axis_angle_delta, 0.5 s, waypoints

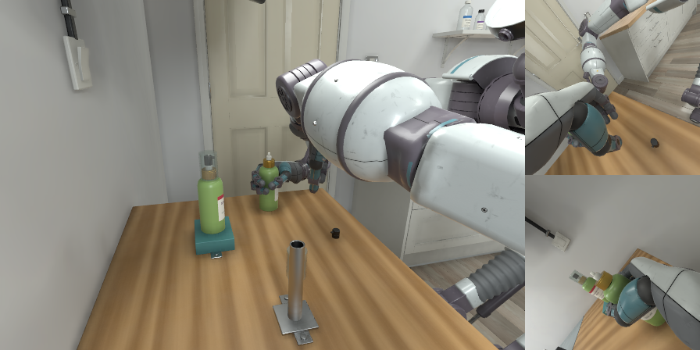R 682 -198 86, 34 94 -5, 94 -34 -4, 2, tips 22 47 150, 30 74 151, 6 64 152. L 585 -102 131, 0 -4 -100, 41 91 -4, 36, tips 21 -30 153, 34 -86 155, 9 -86 154. Camera 818 545 390, -15 -93 -34, -99 16 -1

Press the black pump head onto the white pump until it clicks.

right position: 0.0 0.0 -0.1; rotation: 0.82 -0.56 -0.11 0.1; gripper: 0.0; thumb: 0.2 1.9 -0.6; index: 0.0 -1.1 -0.3; middle: 0.0 -0.3 -0.1
left position: -3.8 5.7 -7.9; rotation: -0.11 0.28 -0.95 3.4; gripper: 3.6; thumb: 0.0 0.0 0.0; index: 0.0 0.0 0.0; middle: 0.0 0.0 0.0
